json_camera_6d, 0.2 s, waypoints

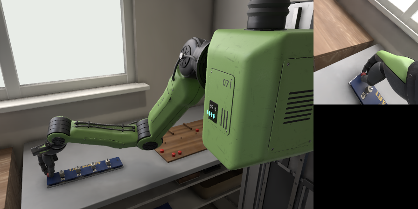R -384 244 822, 1 94 34, -76 -21 61, 4, tips 17 37 124, 22 60 125, 5 52 123, -10 43 56. Base. Camera 538, -1 -94 -34
{"arm": {"position": [-0.384, 0.244, 0.822], "rotation": [-0.647, 0.271, -0.713, -0.762, -0.212, 0.612], "gripper": 0.004, "thumb": [0.017, 0.037, 0.124], "index": [0.022, 0.060, 0.125], "middle": [0.005, 0.052, 0.123], "ring": [-0.010, 0.043, 0.056]}, "base": [0.000, 0.000, 0.000]}

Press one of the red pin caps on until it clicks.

{"arm": {"position": [-0.384, 0.254, 0.825], "rotation": [-0.634, 0.274, -0.723, -0.773, -0.207, 0.599], "gripper": 0.000, "thumb": [0.021, 0.059, 0.114], "index": [0.020, 0.042, 0.117], "middle": [0.006, 0.052, 0.124], "ring": [-0.010, 0.042, 0.057]}, "base": [0.000, 0.000, 0.000]}
